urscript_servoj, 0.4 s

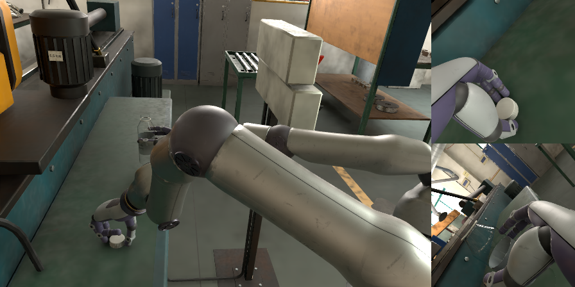R joints -4 91 28 38 -39 37, 883 -201 108, 95 31 -6, 31 -95 0, 72, tips 17 7 137, 27 96 138, 6 95 138, -16 96 134. L joints 0 59 98 -127 29 130, 670 158 17, 2 -3 -100, -97 -24 -2, 42, tips 16 -22 137, 25 -81 138, 6 -81 138, -11 -28 78. Camera 155 605 629, 43 -78 -45, -86 -51 7
servoj([-0.0672, 1.5957, 0.4821, 0.6569, -0.6856, 0.6391]) # right
rq_move(82) # right
set_thumb([0.017, 0.007, 0.137]) # right
set_index([0.027, 0.096, 0.138]) # right
set_middle([0.006, 0.095, 0.138]) # right
set_ring([-0.016, 0.096, 0.134]) # right
servoj([-0.0053, 1.0296, 1.7172, -2.2096, 0.5016, 2.2633]) # left
rq_move(154) # left
set_thumb([0.016, -0.022, 0.137]) # left
set_index([0.025, -0.081, 0.138]) # left
set_middle([0.006, -0.081, 0.138]) # left
set_ring([-0.011, -0.028, 0.078]) # left

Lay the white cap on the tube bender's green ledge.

servoj([-0.0707, 1.5613, 0.5728, 0.6354, -0.7427, 0.6780]) # right
rq_move(39) # right
set_thumb([0.017, -0.002, 0.137]) # right
set_index([0.028, 0.105, 0.138]) # right
set_middle([0.005, 0.105, 0.138]) # right
set_ring([-0.017, 0.105, 0.134]) # right
servoj([-0.0061, 1.0106, 1.7303, -2.2231, 0.4982, 2.2675]) # left
rq_move(116) # left
set_thumb([0.016, -0.014, 0.137]) # left
set_index([0.026, -0.089, 0.138]) # left
set_middle([0.005, -0.089, 0.138]) # left
set_ring([-0.011, -0.030, 0.088]) # left
